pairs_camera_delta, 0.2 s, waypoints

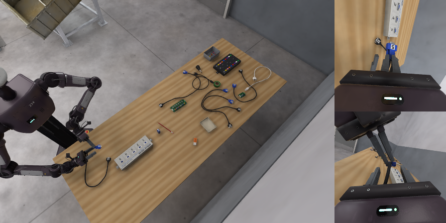R -529 280 1410, 82 -55 14, 41 41 -81, 58. L -527 246 1398, 58 76 30, 43 2 -90, 6. Base. Camera 1505, -2 -48 -88

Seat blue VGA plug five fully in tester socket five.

R: position x=+23 y=-16 z=+4 rotation rx=+0.3 ry=+0.0 rz=-0.1 | L: position x=-1 y=-1 z=+1 rotation rx=-2.4 ry=+0.0 rz=+0.1 grip=-6 | base forward=+0 left=+0 turn_left=+0.0
